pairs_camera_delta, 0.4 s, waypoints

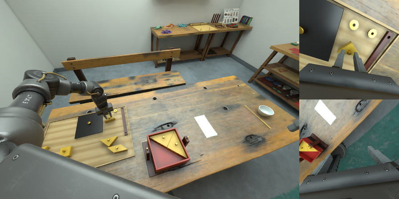R 549 109 364, 0 67 74, 96 20 -18, 110. L -322 132 856, 0 67 74, 90 -32 28, 28. Base. Head 16 48. Camera 1553, 0 -67 -74

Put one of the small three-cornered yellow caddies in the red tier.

R: position x=+0 y=+0 z=+0 | L: position x=+0 y=+9 z=+10 rotation rx=+0.1 ry=+0.0 rz=+0.0 | base forward=+0 left=+0 turn_left=+0.0
